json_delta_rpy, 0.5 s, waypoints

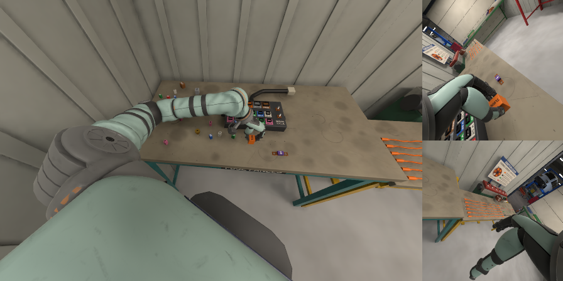R 356 -473 377, 0 0 -100, 91 -42 0, 81, tips 13 -10 103, 18 89 104, 3 90 105. L 430 99 94, 0 0 -100, -52 86 0, 19, tips 13 -22 104, 17 -53 106, 3 -54 105. Base. Camera 72 41 575, 44 33 -83, 57 -82 -3

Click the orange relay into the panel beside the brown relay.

{"right": {"position": {"x": 0.1, "y": 0.0, "z": 0.0}}, "left": {"position": {"x": 91.4, "y": 48.3, "z": 17.0}, "rotation": {"roll": 0.3, "pitch": 0.0, "yaw": 34.0}, "grip": 0.05, "thumb": {"thumb_x": 1.7, "thumb_y": -21.1, "thumb_z": -7.3}, "index": {"index_x": -0.6, "index_y": 14.7, "index_z": -5.2}, "middle": {"middle_x": 0.5, "middle_y": 7.2, "middle_z": -2.9}}, "base": {"forward": -0.1, "left": 0.0, "turn_left": 0.0}}
